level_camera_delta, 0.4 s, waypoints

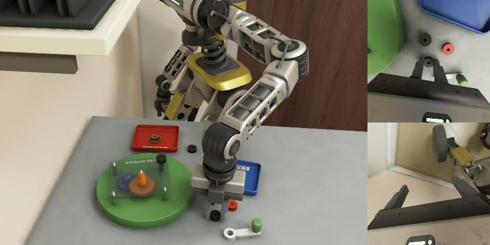R -88 1073 1535, 0 100 0, 45 0 -89, 110. L 76 675 597, 0 100 0, 98 0 -19, 24. Base. Camera 1532, 0 58 82, 100 0 0

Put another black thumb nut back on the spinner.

L495432500500457500476
